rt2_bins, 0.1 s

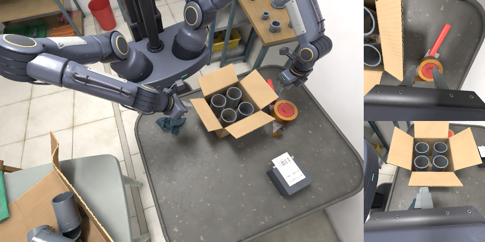R 392 -22 216, 1 64 -77, 100 7 7, 0. L 481 382 174, 0 0 -100, 0 100 0, 40. Base. Camera 708 -169 867, -38 14 -91, 44 90 -5

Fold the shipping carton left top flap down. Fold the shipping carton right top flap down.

0 128 127 122 129 131 124 255 128 128 128 128 128 128 162 128 128 128
